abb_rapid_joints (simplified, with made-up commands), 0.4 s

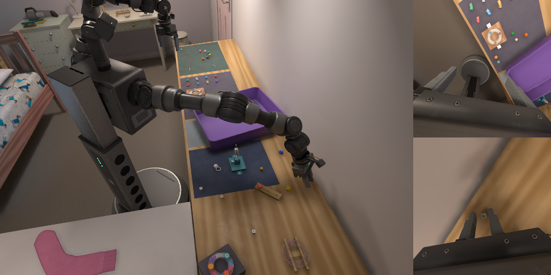R joints -31 102 -23 53 -39 15 -16, 240 -944 33, 0 -42 -91, -100 1 0, 26. L joints 156 -9 -135 89 -26 65 -159, 457 -17 368, 0 0 -100, 0 -100 0, 110. Torso joints 635. Base. Camera -482 -1016 926, 55 47 -69, 59 -81 -8
T_ROB_R: MoveAbsJ [-30.8,102.5,-23.0,53.0,-38.9,15.3,-15.5], v10, fine, tool0;
T_ROB_R: g_MoveTo 26.4;
T_ROB_L: MoveAbsJ [156.1,-9.3,-134.6,89.3,-26.1,65.1,-158.8], v10, fine, tool0;
T_ROB_L: g_MoveTo 110.0;
Set_torso [634.7];
Set_base [0.0,0.0,0.0];

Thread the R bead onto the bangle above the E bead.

T_ROB_R: MoveAbsJ [-36.3,101.5,-18.8,52.1,-37.6,15.1,-14.9], v60, fine, tool0;
Set_base [-0.2,0.0,0.0];
